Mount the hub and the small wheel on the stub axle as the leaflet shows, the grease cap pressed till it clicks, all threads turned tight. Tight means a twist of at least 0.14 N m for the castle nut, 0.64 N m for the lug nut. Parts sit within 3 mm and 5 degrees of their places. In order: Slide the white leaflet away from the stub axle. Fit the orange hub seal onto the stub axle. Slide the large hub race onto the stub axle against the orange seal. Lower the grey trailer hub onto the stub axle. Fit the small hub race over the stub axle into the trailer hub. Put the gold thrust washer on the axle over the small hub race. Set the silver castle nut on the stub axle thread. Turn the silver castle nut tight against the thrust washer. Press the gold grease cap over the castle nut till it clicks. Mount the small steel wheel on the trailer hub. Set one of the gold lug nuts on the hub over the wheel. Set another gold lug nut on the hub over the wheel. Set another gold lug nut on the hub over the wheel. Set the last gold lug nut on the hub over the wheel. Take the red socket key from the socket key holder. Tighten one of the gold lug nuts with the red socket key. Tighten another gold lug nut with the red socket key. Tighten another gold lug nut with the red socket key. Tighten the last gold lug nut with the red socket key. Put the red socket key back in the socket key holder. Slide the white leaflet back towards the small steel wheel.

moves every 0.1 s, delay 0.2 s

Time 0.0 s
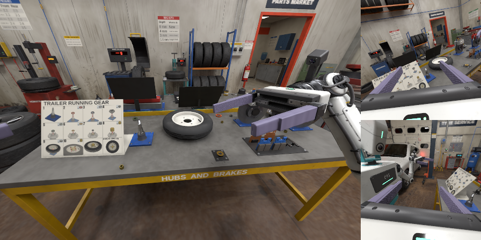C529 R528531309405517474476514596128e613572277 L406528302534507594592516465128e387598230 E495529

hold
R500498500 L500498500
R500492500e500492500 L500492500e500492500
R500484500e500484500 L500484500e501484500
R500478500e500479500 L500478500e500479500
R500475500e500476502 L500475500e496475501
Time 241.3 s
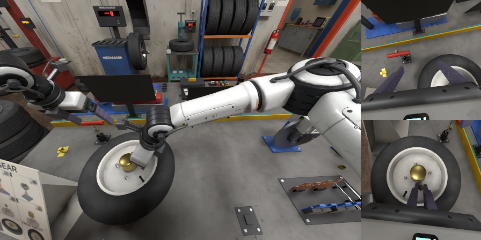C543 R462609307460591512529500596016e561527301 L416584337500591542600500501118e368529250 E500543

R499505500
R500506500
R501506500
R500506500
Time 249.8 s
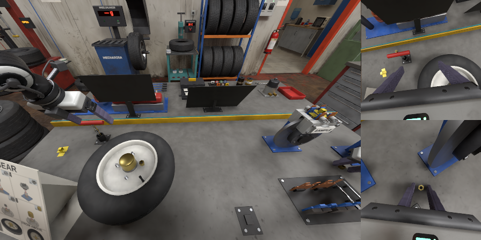C543 R695640317526591533578500437040e636543243 L416584337500591542600500501118e368529250 E500543

R500500500
hold
hold
R500500500500500500460
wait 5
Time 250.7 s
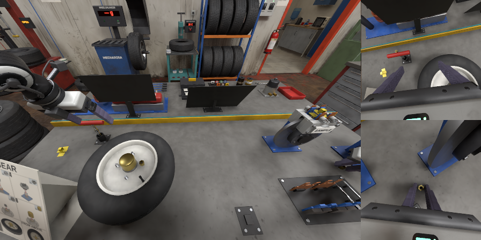C543 R695640317526591533578500437016e636543243 L416584337500591542600500501118e368529250 E500543

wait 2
R499493499
R498485497
R494473495
R487464493500499500500
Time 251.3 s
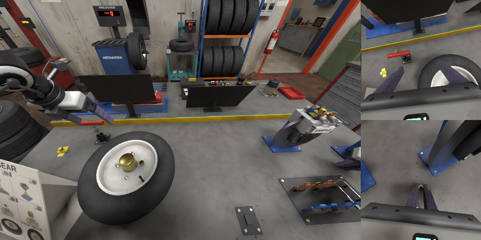C543 R695638317526591533578500437016e637541241 L416584337500591542600500501118e368529250 E500543

R473466490500496500500
R460472488500494501500
R454476487500493501500
R452478487500493500500
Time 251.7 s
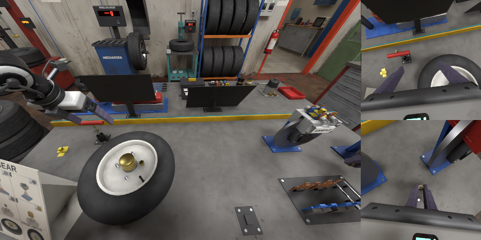C543 R686624313526591534580500440016e639540223 L416584337500591542600500501118e368529250 E500543

R450479488500493500500
R449482488499492501500
R448485489499492501500e495506479
R446488491499492501500e496506484
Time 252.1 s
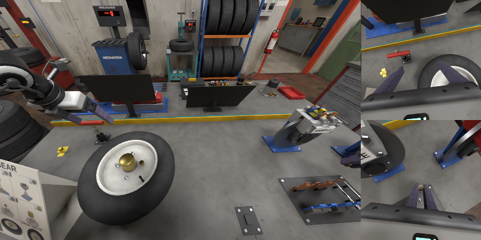C543 R665614308523590537586500448016e637542208 L416584337500591542600500501118e368529250 E500543

R445492493499493501500e498501490
R444496494499493501500e499499494
R444497497499492502500e500501502
R444496501499492502500
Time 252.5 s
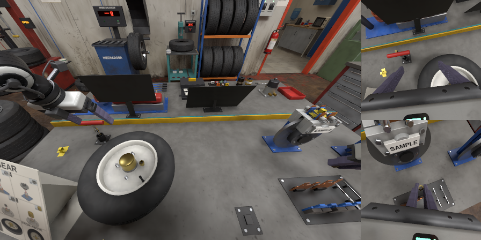C543 R645608304519590539590499457016e636543204 L415584337500591542600500501118e368529250 E500543

R445494505500492501500
R446491509500491500500
R449487514499491500500
R451484519499491501500
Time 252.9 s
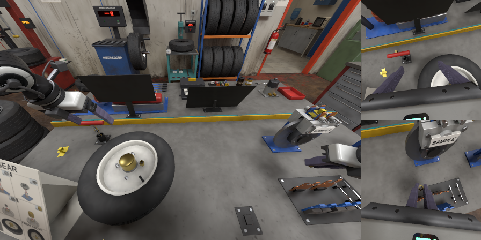C543 R617606305513590541595500469016e638542210 L416584337500591542600500501118e368529250 E500543

R452484523500490501500
R455483526500490501500
R457483529500491501500
R459483532500491500500e490484552
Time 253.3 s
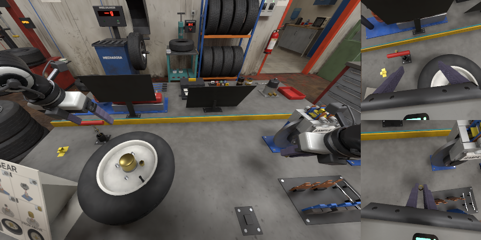C543 R595599314507591541599500483016e639537231 L416584337499591542600500501118e368529250 E500543

R463484532501491500500e487482546
R468485529501492500500e487485537
R477489521501495501500
R486493512500497501500
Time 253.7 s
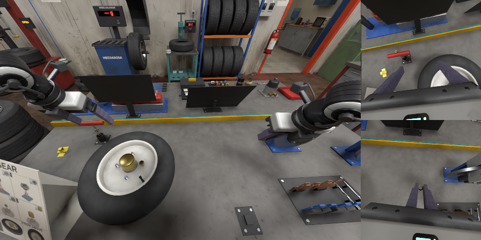C543 R578592327502591542600500496016e633530252 L416584337499591542600500501118e368529250 E500543

R494498505
hold
R500500500
hold
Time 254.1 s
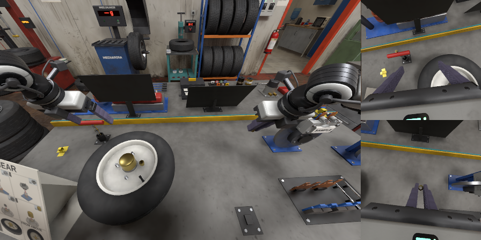C543 R573589332499591542600501500016e631528256 L416584337500591542600500501118e368529250 E500543

hold
B499500497
B496500490
B494500483
B491500476
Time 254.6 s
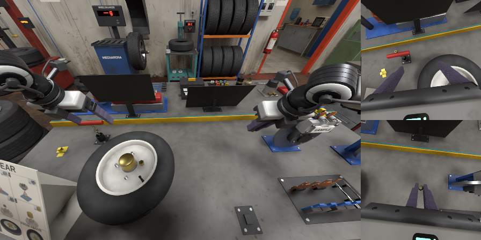C543 R573589332499591542600501500016e631528256 L416584337500591542600500500118e368529250 E500543

R501500500 L501500500 B489500470
B487501464
R501500499 B485501458
L500500500 B482501452
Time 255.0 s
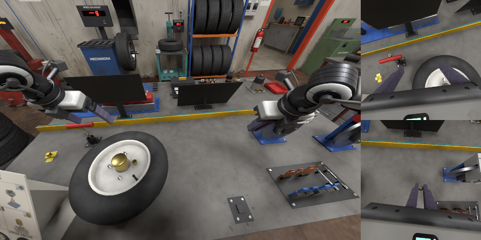C543 R573589332499591542600501500016e631528258 L416584337500591542600500501118e368529249 E500543

B480501446
L501499500 B478501441
B477501437
B476501433
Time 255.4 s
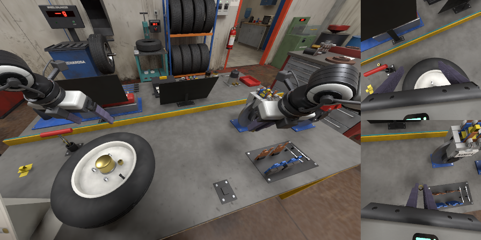C543 R573589332499591542600501500016e630529260 L416584337500591542600500500118e367529249 E500543

L500500500 B474502429
R501500499 B473502425
R501499499 B472502422
B471502421
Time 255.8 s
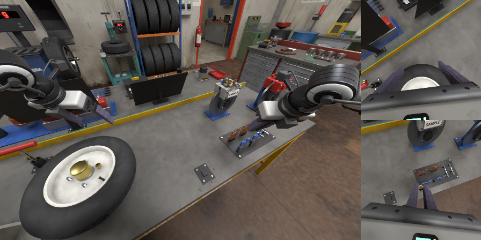C543 R573589332499591542600501500016e630528261 L416584337500591542600500500118e367529248 E500543

B470502419
B470502418
B470503418
B470503418
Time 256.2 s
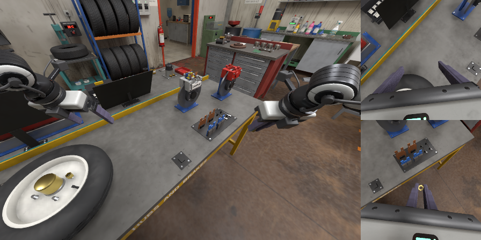C543 R574589332499591542600501500016e632529255 L416584337500591542600500501118e369529251 E500543

L500500500 B470502418
B471502419
B472502422
L499500500 B473502424
